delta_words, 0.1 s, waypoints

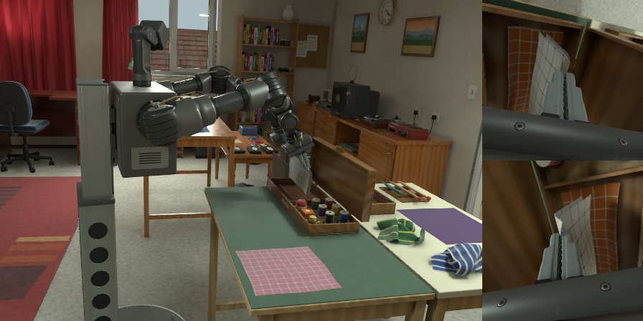R 292 464 1632, 45 89 10, -87 46 -19, 2. L 251 464 1823, 45 89 10, 87 -46 19, 2. Base. Camera 642, 1 27 96, 100 -5 0

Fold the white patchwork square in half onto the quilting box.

R right 51 down 14 away 11 tipaway 0 open 3 L right 51 down 14 away 10 tipaway 0 open 2 B500500500
